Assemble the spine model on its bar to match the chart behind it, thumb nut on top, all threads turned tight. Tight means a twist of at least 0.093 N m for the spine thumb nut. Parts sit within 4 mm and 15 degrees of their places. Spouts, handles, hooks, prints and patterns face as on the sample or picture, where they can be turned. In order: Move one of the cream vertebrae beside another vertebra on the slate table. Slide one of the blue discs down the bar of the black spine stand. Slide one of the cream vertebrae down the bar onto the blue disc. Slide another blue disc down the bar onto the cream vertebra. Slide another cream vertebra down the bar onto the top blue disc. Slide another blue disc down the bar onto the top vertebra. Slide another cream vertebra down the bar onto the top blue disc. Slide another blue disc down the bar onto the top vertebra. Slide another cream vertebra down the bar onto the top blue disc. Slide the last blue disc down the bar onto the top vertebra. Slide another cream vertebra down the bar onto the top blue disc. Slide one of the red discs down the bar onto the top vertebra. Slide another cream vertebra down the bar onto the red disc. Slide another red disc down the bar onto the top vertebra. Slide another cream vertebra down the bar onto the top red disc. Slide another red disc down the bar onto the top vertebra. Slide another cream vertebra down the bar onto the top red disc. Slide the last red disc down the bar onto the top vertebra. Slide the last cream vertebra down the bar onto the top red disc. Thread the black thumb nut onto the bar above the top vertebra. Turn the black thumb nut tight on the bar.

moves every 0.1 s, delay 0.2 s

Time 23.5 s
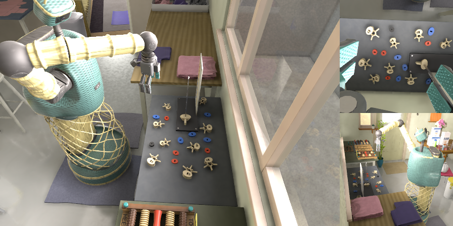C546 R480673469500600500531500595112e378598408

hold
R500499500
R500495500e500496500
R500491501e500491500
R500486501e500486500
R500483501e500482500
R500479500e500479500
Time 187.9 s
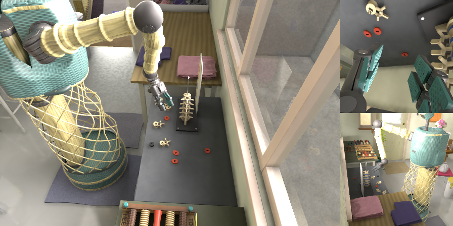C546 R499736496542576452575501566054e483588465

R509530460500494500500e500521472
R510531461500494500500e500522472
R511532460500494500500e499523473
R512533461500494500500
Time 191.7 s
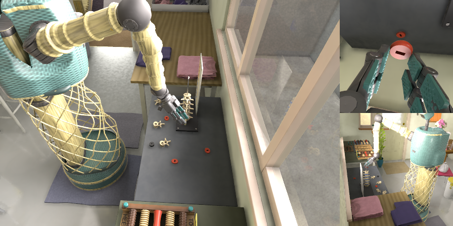C546 R523730467558577475540500592032e473573444

R508451528500491500500e477458518
R507452529500491500500e476460519
R506452530500491500500e475461521
R507453532500492500500e475463524
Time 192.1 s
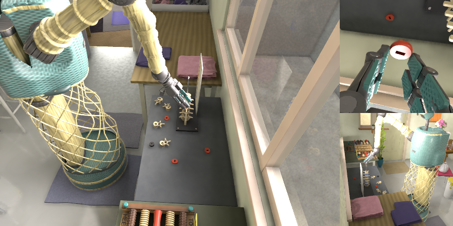C546 R526709478561577483528499596032e463554450

R508457536500492500500
R508461540500491500500
R509469544500492500500
R509479546500494500500
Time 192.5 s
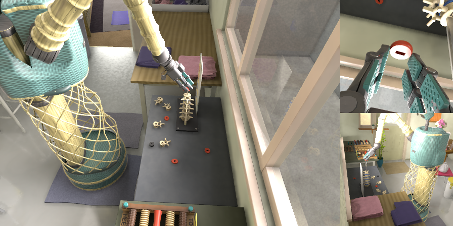C546 R529689492563577491515499599032e453537461

R507490540500496500500
R506497530
R503500514
hold
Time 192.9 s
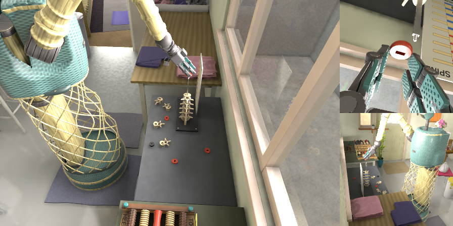C546 R532679511563577496506500600032e447530478

hold
R500500500
hold
R500500502
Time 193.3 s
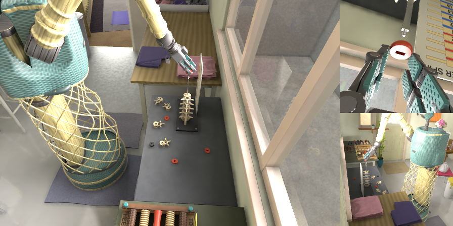C546 R533679514564577497506499600032e448530482

R500500501
hold
hold
R500509500e508508493
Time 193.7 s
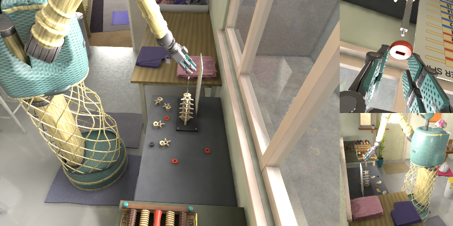C546 R533679515563577497506500600032e448531482

R500518501e515514492
R500519500e515515494
R500515500e512512495
R499512500e510510495
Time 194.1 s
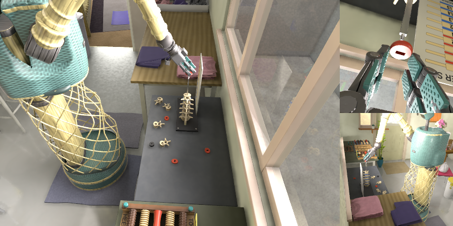C546 R533682514563577497506500600032e451534480

R500513500e511512496
R500518500e513515495
R500523500e516519494
R500533501e523528492
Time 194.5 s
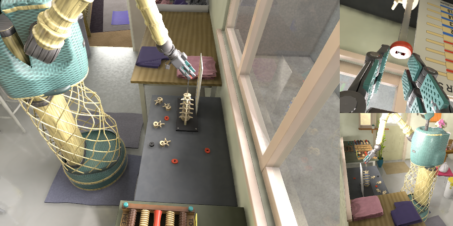C546 R533689514564577497506500600032e456538479

R500539501e527534492
R500543501e527537494
R500542501e525537494
R500537501e521534496
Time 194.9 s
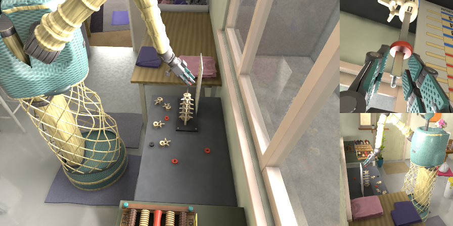C546 R533702514563577496506500600032e465549476

R500529501e516527497
R499519501500500500500e510519498
R499512501e506511500
R500505501e503505500
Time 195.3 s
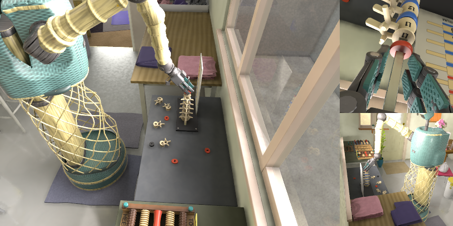C546 R533717514564577496506500600032e474564474

hold
hold
R500502501500500500515
hold
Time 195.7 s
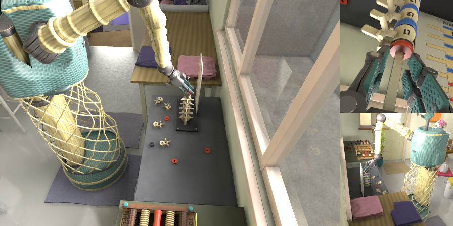C546 R533721514564577496506500600032e476567474

hold
R500499500
R498497500
R490488500
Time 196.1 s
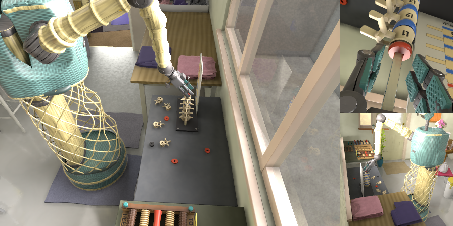C546 R533722515564577496506500600047e476567475

R482478501
R478473502
R478474503
R480482506
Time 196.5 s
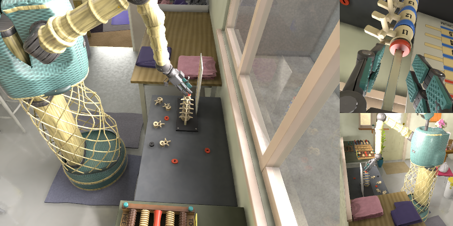C546 R530717515564577496506500600047e473562474

R481492510500500501540
R477503520500501501540e501501516
R471511529500503500540e507510526
R468519533500506499530e511519537
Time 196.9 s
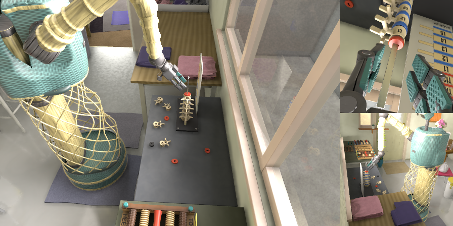C546 R520709517563577497506500600051e468554475

R469526533500508500500e513525543
R471531531500510500500e515531543
R473534530500510500500
R474538528500510500500
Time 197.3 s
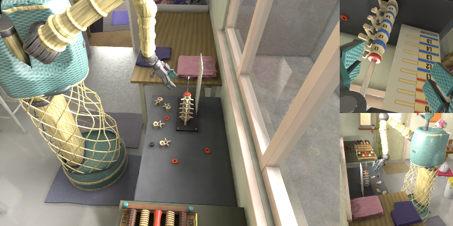C546 R508717530563577491514500599100e472561490

R477540526500510500500
R478542524500510500500
R480543523500511500500
R481543523500511500500
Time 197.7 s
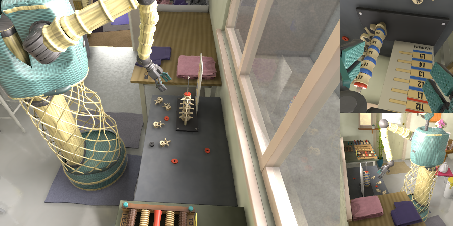C546 R497733542561577481529500596100e478578508

R481543524500510500500
R480542524501510500500
R480541524501510500500
R480540524500509500500e498548522
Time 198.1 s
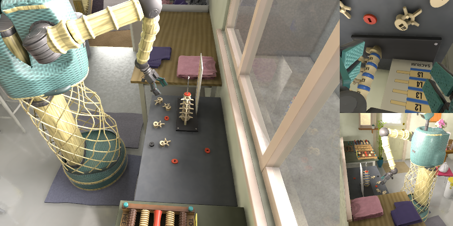C546 R489749551558577473543500590100e480599523

R481538523500508500500
R484530517
R488521511501502500500e500528503
R494511505e503517494
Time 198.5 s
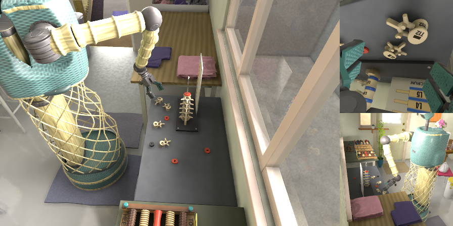C546 R480769562553577463557500582100e479620534

hold
hold
hold
hold
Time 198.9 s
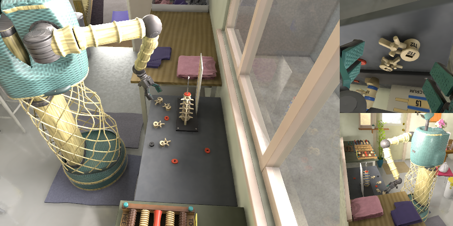C546 R477775565552577463559500581100e479628534

hold
hold
R500500499
hold
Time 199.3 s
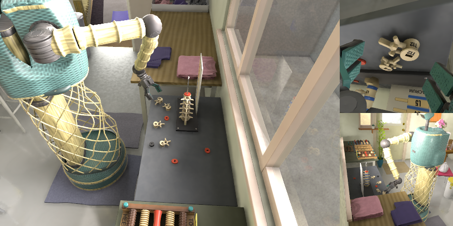C546 R477775565552577463558500581100e479628534

hold
hold
R505508496
R510516493
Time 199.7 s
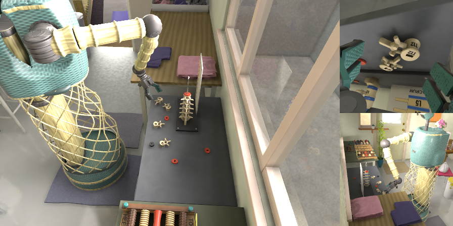C546 R477775565552577463558500581100e479628534

R512519491
R512517491
R510514492
R507511495
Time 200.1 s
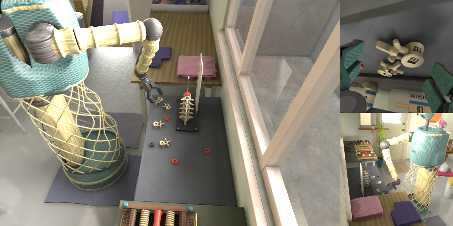C546 R481782562552577463558500581100e480632532

R504506497
hold
hold
R499500500500500500474
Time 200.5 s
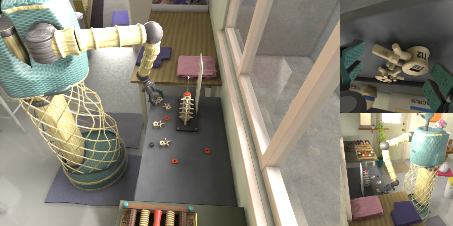C546 R484785560552577463558500581100e480635531

R500500500
hold
hold
hold
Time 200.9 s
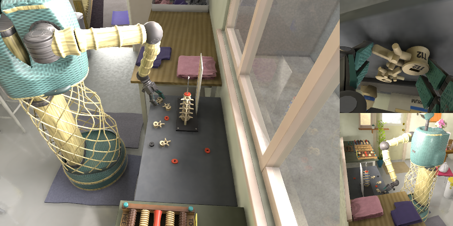C546 R484785560552577463558500581079e480635531

R500500500
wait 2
R502487498
R504472496
R508459493500498500500
R512452489499496500500
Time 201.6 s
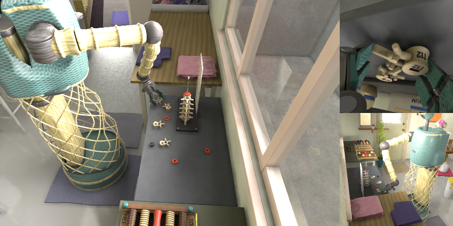C546 R484784560552577463558500581079e481634530

R516449486499495500500
R518449484500493500500
R518449483500492500500e501448471
R518450481499492500500
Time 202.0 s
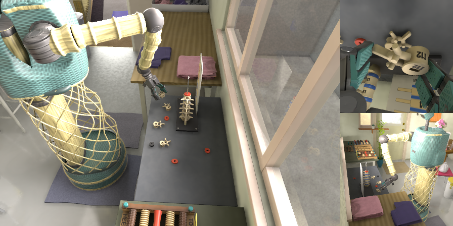C546 R489764555554577466554500584079e483614524

R519450481499493500500
R519450482500492500500
R519450482500492500500
R519450480500492500500
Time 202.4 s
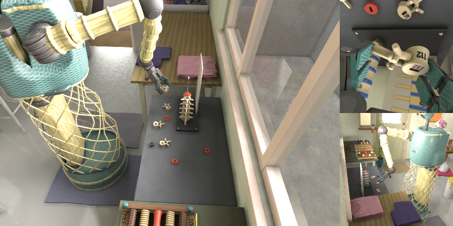C546 R496745548557577472544500590079e482591512

R519450480500492500500
R518451480499492500500e481455463
R519450480499492499500
R519451479500493499500
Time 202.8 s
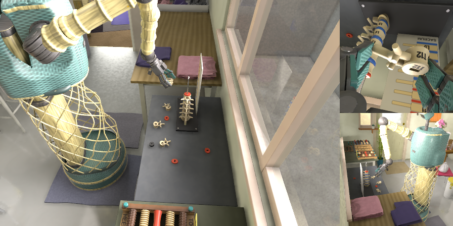C546 R504723540560577480533500594079e476569497

R520452478500493500500
R522454477500492500500
R524457473500492500500
R526461470500492500500e474474459
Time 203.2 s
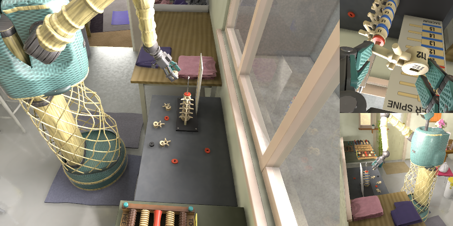C546 R513700530563577488520500598079e465550480

R530469468500493500500e479482462
R531478467500495500500e485490468
R527488471
R520495479
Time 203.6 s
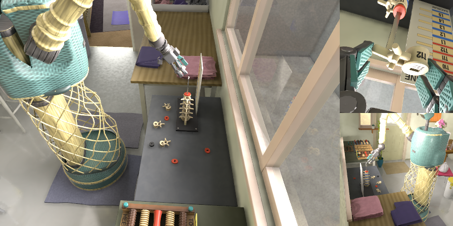C546 R525683518564577496508499600079e454539463

R511499490
R503500498
hold
hold
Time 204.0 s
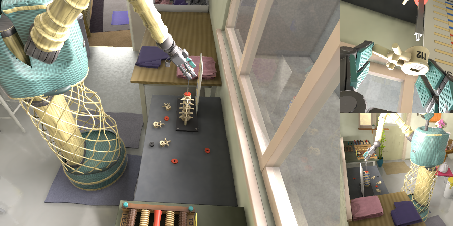C546 R534680508564577497506499600079e452538457

hold
hold
R499500501
R499499501500499500500
R499499501
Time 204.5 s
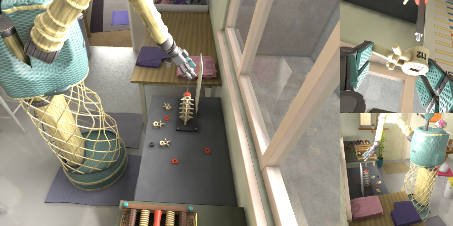C546 R534680508564577497506499600079e452538457

hold
hold
R499509501
R499517501500499500500
